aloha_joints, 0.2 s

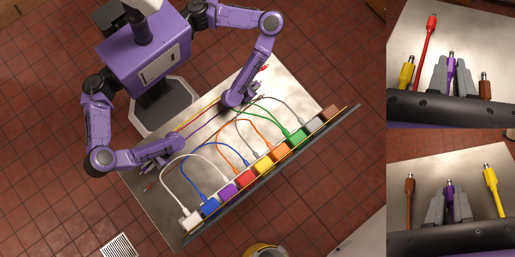R joints 109 35 42 121 30 134 125, 376 -315 19, -3 -82 -57, -100 4 0, 15. L joints 108 40 43 120 20 136 116, 399 335 20, 3 82 -57, 100 -4 0, 15. Torso joints 735. Base. Camera 594 -211 1345, -17 13 -98, 64 77 -1
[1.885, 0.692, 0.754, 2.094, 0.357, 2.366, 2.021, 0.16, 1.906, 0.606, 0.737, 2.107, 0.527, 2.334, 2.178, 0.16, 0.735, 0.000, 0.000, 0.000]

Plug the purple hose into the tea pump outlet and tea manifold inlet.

[1.935, 0.707, 0.745, 2.138, 0.366, 2.390, 2.007, 0.00, 1.953, 0.618, 0.735, 2.152, 0.539, 2.358, 2.167, 0.00, 0.735, 0.000, 0.000, 0.000]
